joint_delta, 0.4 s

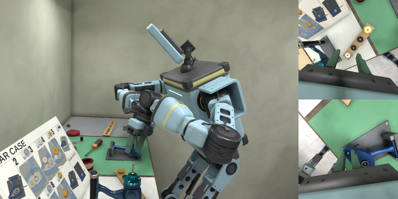R joints 107 8 -95 109 -99 87 43, 356 40 73, -1 1 -100, 85 -52 -1, 17. L joints 89 61 -56 130 -109 99 4, 444 279 167, 29 2 -96, -81 -53 -25, 50. Torso joints 420. Base. Camera 660 1098 540, -30 -93 -19, -95 30 7

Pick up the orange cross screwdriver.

R539612526583422468469530 L500499500500500500500500
